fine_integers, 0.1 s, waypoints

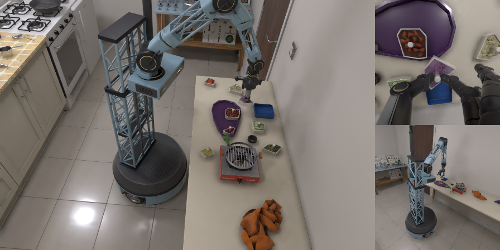R 601 300 133, 0 6 -100, -19 98 6, 9, tips 0 -18 175, 30 95 176, 0 15 177, -30 103 173. Base. Camera 732 -1133 1278, -24 65 -72, 92 40 5
60111,30038,13277,-3037,31229,944,896,0,-1764,17497,3034,9484,17605,0,1462,17706,-3034,10288,17349,0,0,0

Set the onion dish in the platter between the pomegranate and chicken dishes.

58094,18502,13660,6452,30638,884,0,0,216,16592,3034,9481,17603,0,-1583,16157,-3034,10859,17011,-5,0,4
